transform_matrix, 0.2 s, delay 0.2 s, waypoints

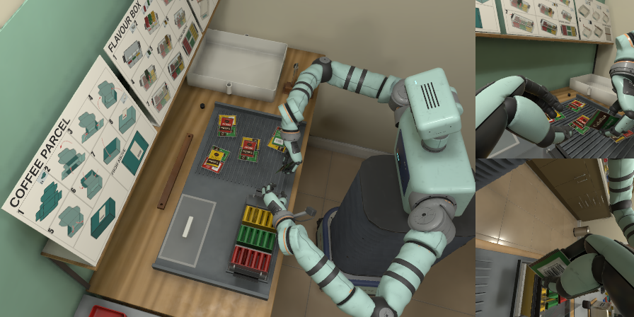R 508 9 179, 36 21 -91, -59 81 -5, 0, tips 13 34 104, 20 43 105, 3 45 105. L 541 138 259, -24 -77 -59, -87 45 -22, 22, tips 12 -22 105, 18 -57 105, 3 -57 105. Base. Camera 655 699 1343, 1 -52 -85, -100 -7 2
right matrix: -0.725 -0.588 0.357 0.508 -0.553 0.807 0.205 0.009 -0.409 -0.049 -0.911 0.179; gripper: 0.000; thumb: 0.013 0.034 0.104; index: 0.020 0.043 0.105; middle: 0.003 0.045 0.105
left matrix: -0.437 -0.867 -0.241 0.541 -0.462 0.446 -0.767 0.138 0.772 -0.224 -0.595 0.259; gripper: 0.022; thumb: 0.012 -0.022 0.105; index: 0.018 -0.057 0.105; middle: 0.003 -0.057 0.105
base: 0.000 0.000 0.000

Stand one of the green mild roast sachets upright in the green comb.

right matrix: -0.463 -0.784 0.414 0.500 -0.719 0.605 0.341 0.041 -0.518 -0.140 -0.844 0.219; thumb: 0.016 0.049 0.098; index: 0.017 0.033 0.100; middle: 0.004 0.039 0.102
left matrix: -0.443 -0.841 -0.310 0.520 -0.318 0.471 -0.823 0.097 0.838 -0.266 -0.477 0.265
base: 0.000 -0.001 0.001
